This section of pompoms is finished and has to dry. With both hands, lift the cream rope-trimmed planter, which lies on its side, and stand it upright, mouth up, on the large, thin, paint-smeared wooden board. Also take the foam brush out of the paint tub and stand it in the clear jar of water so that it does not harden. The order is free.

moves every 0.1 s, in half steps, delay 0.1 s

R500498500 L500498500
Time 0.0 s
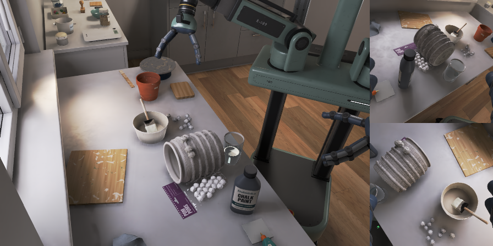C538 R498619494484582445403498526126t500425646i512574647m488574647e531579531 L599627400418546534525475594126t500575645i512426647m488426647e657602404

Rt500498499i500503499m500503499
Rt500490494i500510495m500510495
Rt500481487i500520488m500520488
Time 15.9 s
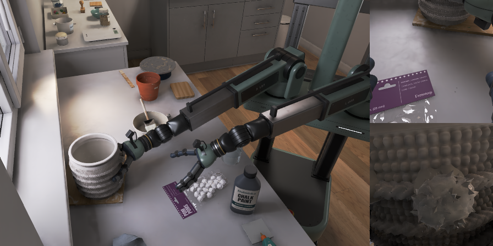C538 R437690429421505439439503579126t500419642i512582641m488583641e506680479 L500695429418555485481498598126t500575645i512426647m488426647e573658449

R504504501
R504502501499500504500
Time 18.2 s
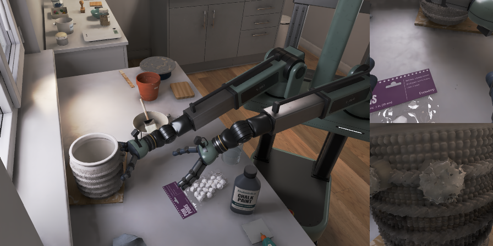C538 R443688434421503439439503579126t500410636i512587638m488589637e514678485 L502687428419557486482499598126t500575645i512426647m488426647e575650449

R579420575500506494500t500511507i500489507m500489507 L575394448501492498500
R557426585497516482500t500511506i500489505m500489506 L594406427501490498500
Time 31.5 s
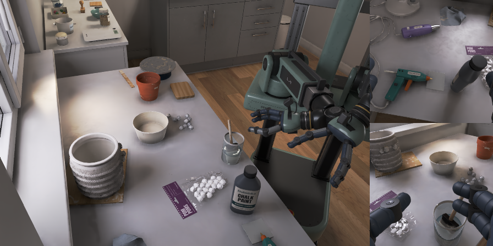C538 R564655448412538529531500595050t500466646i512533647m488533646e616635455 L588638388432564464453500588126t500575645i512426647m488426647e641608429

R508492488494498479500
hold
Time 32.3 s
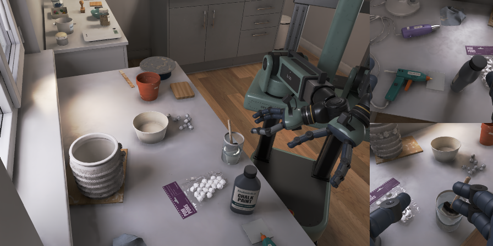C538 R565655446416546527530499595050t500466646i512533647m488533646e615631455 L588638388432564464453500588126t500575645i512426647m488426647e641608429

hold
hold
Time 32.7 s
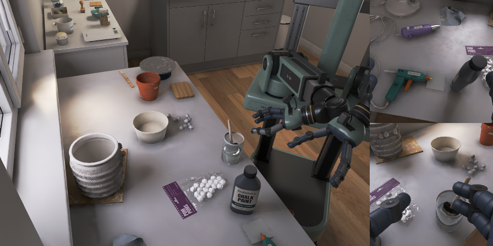C538 R565655446416546527530499595050t500466646i512533647m488533646e615631455 L588638388432564464453500588126t500575645i512426647m488426647e641608429

hold
hold
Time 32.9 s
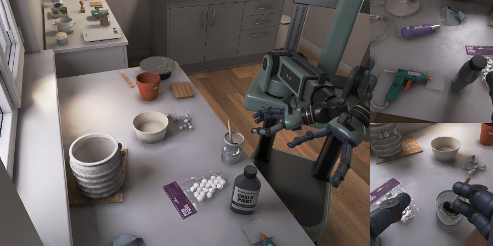C538 R565655446416546527530499595050t500466646i512533647m488533646e616631455 L588638388432564464453500588126t500575645i512426647m488426647e641608429

hold
hold
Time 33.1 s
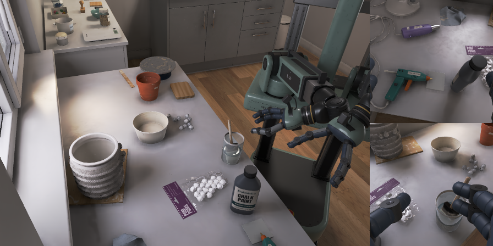C538 R565655446416546527530499595050t500466646i512533647m488533646e615631455 L588638388432564464453500588126t500575645i512426647m488426647e641608429

hold
hold
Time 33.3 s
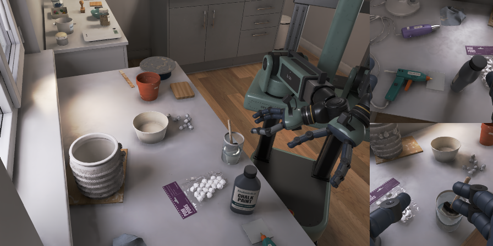C538 R565655446416546527530499595050t500466646i512533647m488533646e616631455 L588638388432564464453500588126t500575645i512426647m488426647e641608429

done
